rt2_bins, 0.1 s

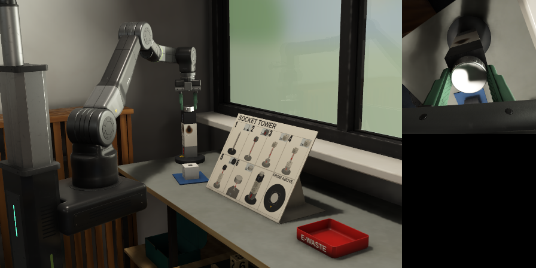R 713 236 245, 0 0 -100, 74 -68 0, 47. Base. Camera -772 -1286 575, 70 68 -21, 69 -72 -2

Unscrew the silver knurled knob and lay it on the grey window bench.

0 128 128 128 128 128 170 168 128 128 128
